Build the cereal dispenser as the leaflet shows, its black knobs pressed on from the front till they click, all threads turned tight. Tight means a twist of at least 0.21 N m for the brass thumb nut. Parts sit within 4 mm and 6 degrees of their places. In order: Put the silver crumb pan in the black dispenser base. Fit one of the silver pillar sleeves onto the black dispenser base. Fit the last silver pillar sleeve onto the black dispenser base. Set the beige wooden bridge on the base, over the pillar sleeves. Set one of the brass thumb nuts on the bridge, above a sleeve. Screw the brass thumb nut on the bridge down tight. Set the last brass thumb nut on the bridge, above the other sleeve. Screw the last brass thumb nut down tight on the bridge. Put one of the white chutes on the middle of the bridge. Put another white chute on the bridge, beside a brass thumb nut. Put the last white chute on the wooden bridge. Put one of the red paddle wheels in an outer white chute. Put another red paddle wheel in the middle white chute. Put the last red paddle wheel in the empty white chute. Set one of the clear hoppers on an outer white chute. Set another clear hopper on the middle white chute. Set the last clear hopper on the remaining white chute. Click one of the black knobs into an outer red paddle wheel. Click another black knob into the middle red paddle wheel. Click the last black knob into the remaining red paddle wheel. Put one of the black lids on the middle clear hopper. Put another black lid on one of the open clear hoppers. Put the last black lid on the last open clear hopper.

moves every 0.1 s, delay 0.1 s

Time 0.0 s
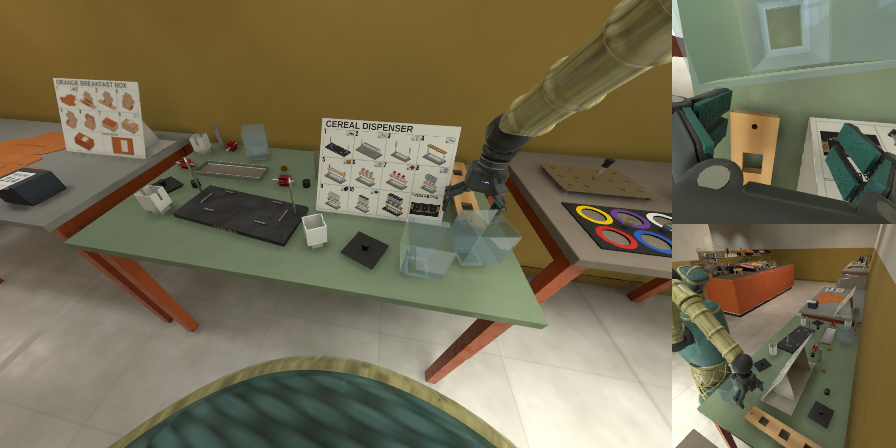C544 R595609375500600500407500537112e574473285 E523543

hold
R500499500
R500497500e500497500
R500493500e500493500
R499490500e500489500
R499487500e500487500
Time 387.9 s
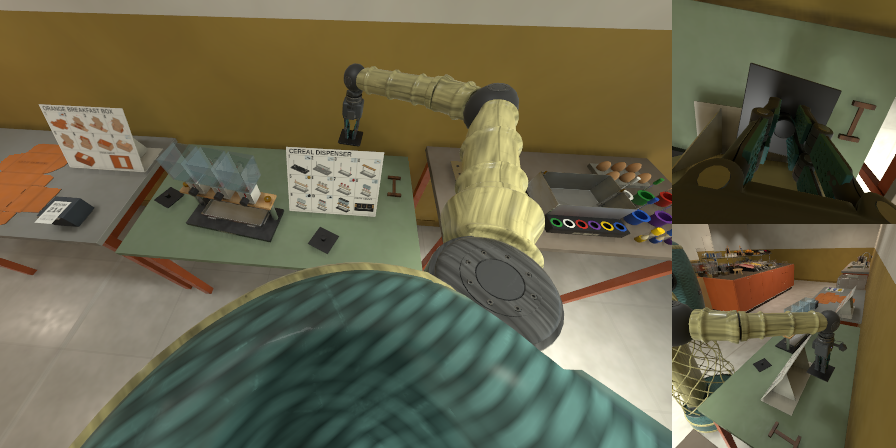C557 R516658474499600502597501477020e595581385 E466557

R452466474e484490507
R450470473e481492508
R449474472e476492510
R447476472e473492510
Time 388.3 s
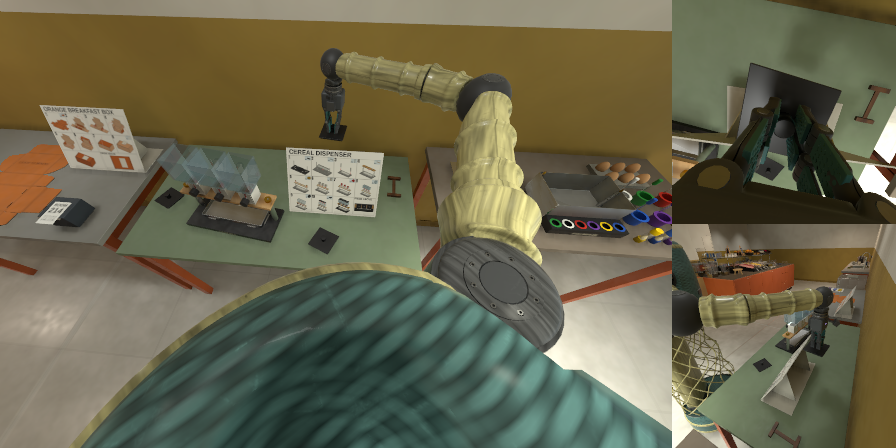C557 R495644463499600502597501477020e589577388 E466557

R447479471e471492511
R446482470e468493510
R445484470e467496509
R445487470e463497509
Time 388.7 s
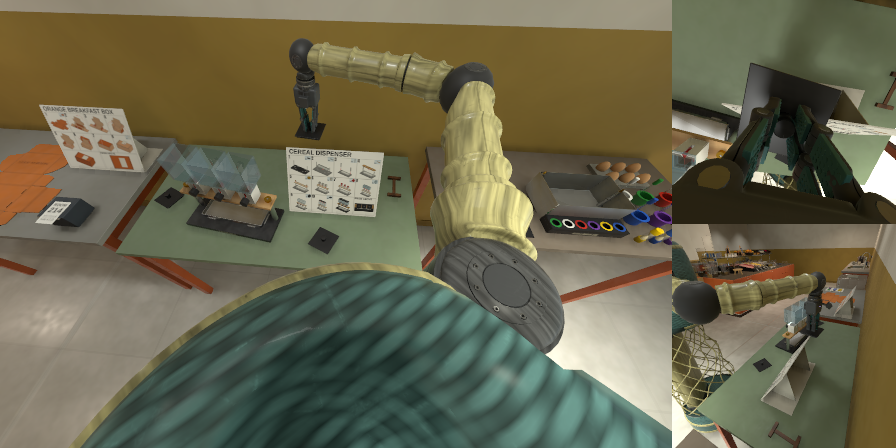C557 R472634450499600501597501477020e577573392 E466557

R445488470e461494508
R445489470e459494507
R445488470500500500500e456495506
R445490470e456495504
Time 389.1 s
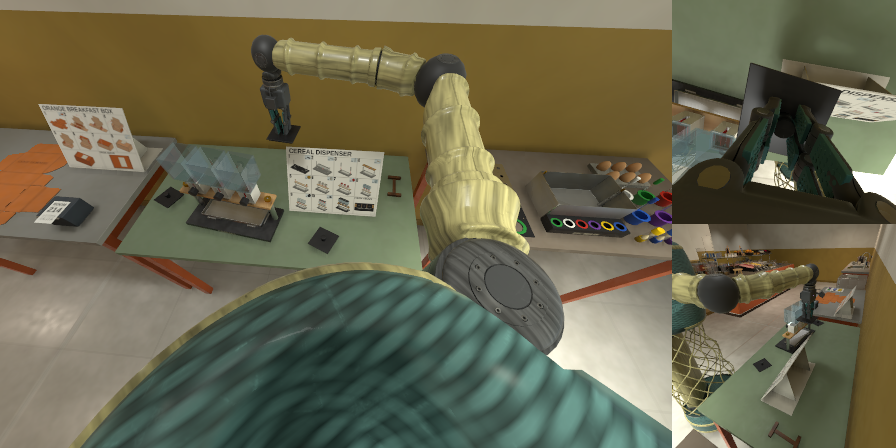C557 R447628437499600501597501477020e560570395 E466557

R445491470e453496503
R445492470e452496501
R445492470e451497499
R445495469e449500497
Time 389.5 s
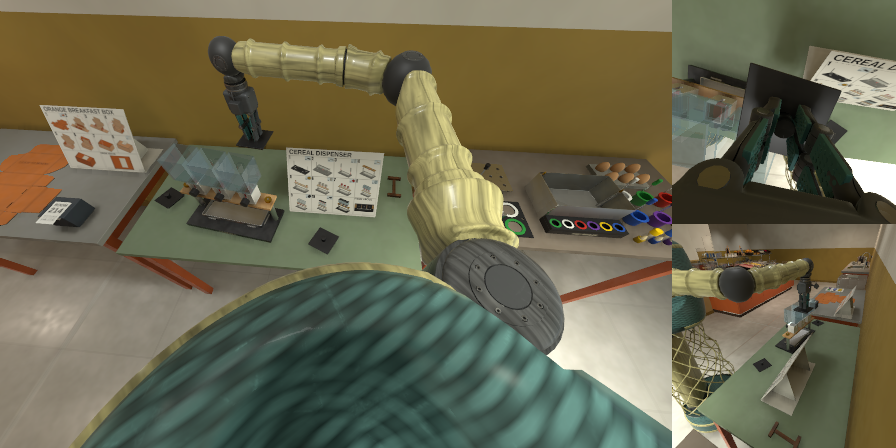C557 R423625424499600501597501477020e540569396 E466557

R445495471e452496494
R448499472e452498493
R453501474e455502492
R464504480e465502493
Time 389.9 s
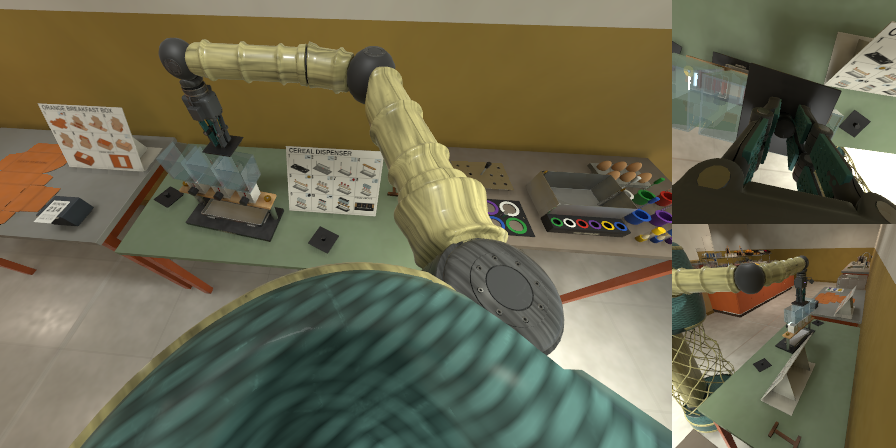C557 R399623412499600501597501477020e518568394 E466557

R475511485e476506494
R485511492
R492511496
R496504499
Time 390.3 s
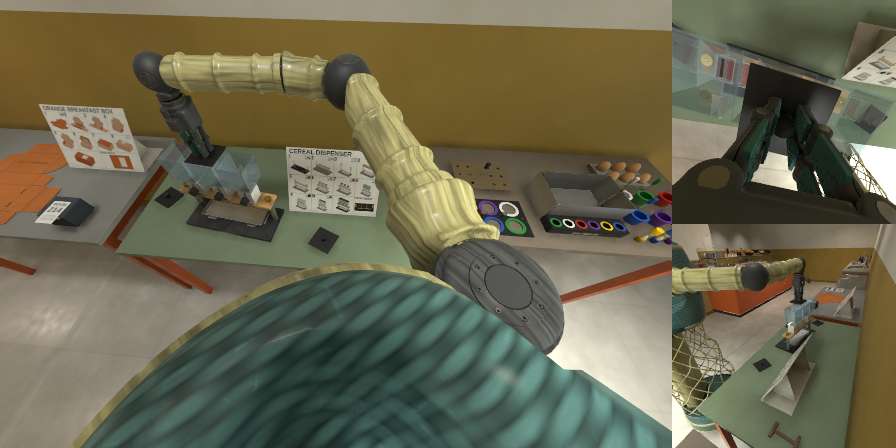C557 R387627405499600501597501477020e506569391 E466557

hold
hold
hold
hold
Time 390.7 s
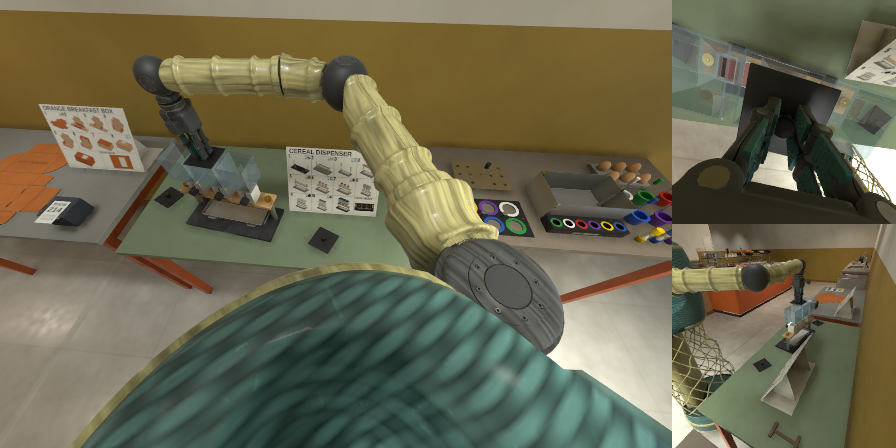C557 R385628405499600501597501477020e505570391 E466557

hold
hold
R501500500
hold
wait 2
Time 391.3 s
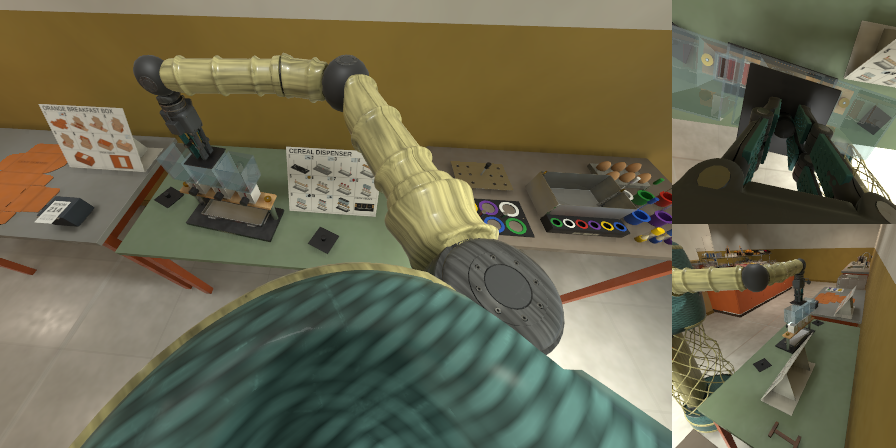C557 R386628405499600501597501477020e505570391 E466557

R499500500
R498500502
R496500504
R496500504
R496500503
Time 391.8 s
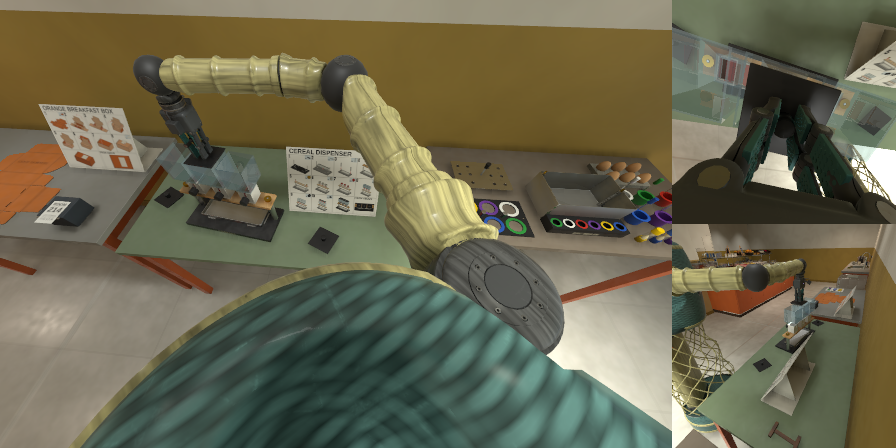C557 R385628406499600501597501477020e504570390 E466557

R496500503500501500500
R496500504
R497500505
R497500504
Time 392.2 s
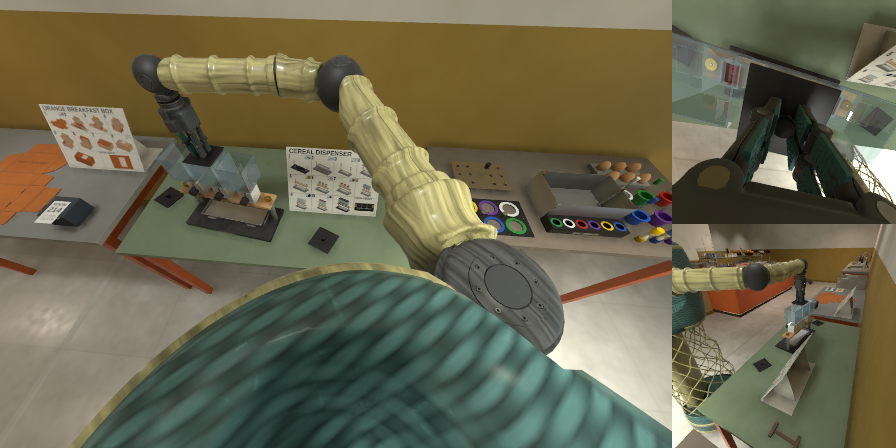C557 R383629408499600500597501476020e502570390 E466557

R498502502e498505500
R499504500
R499505499
R500505499
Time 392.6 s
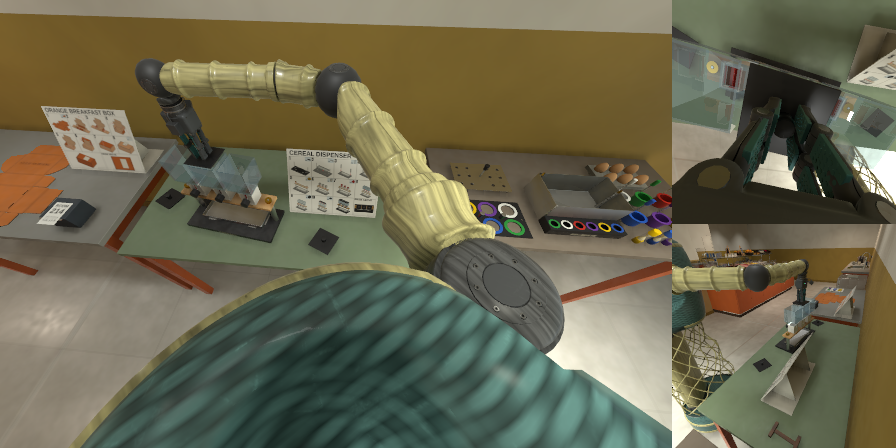C557 R382632409499600500597501476020e501574390 E466557

R500502500
R500502500
R500503499
R500503499
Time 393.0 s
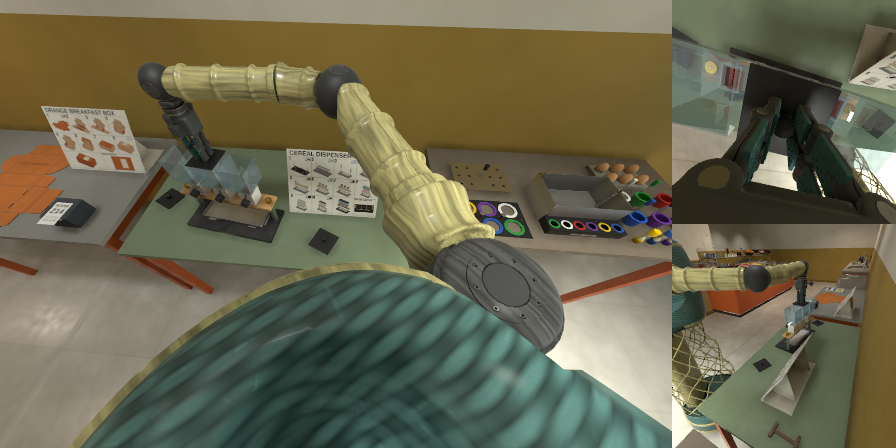C557 R382634409499600501597501476020e501574390 E466557

hold
hold
R500500500500500500520
hold
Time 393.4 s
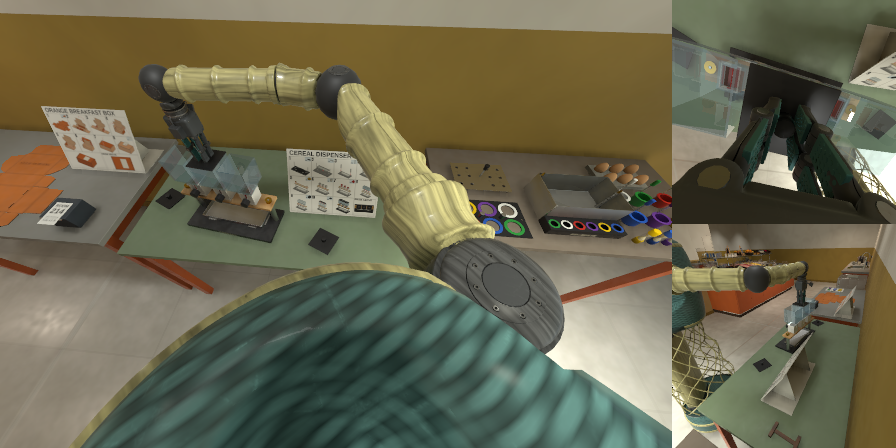C557 R382635409499600501597501476020e501574390 E466557

hold
hold
hold
hold
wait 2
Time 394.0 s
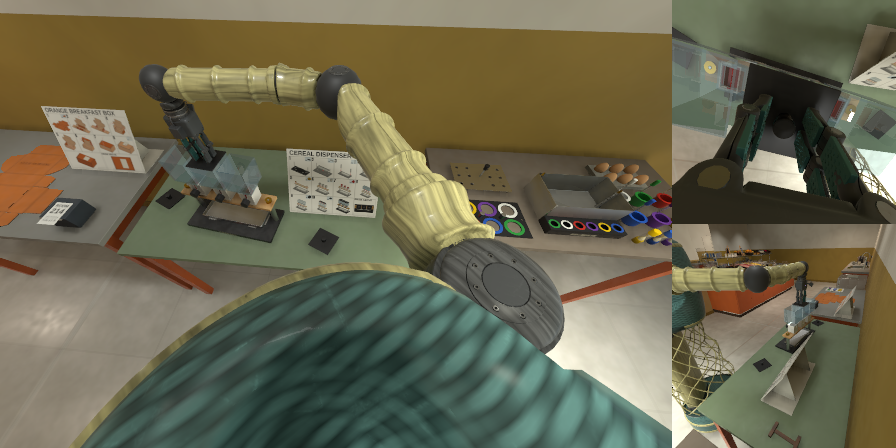C557 R382635409499600501597501476040e501574390 E466557

hold
R500500500e496454497
Re494441495
R501497501e494454494
Re494467493
